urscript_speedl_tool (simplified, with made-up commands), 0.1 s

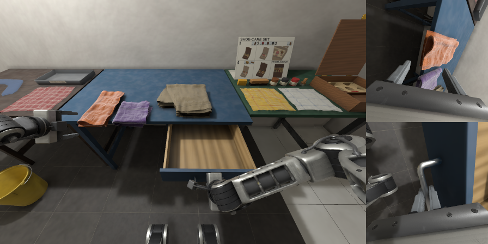R 112 557 166, 0 93 36, 0 -36 93, 12. L -464 374 359, 0 67 74, 0 -74 67, 80. Base. Head 0 45. Camera 1244, 0 71 71, 100 0 0

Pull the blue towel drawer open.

right: speedl(in_tool([0.000, -0.013, -0.005, 0.00, 0.00, 0.00]), a=5)
right: rq_move(255)
left: speedl(in_tool([0.000, 0.000, 0.000, 0.00, 0.00, 0.00]), a=5)
left: rq_move(70)
set_base([0.000, 0.000, 0.00])
set_head([0.00, 0.00])
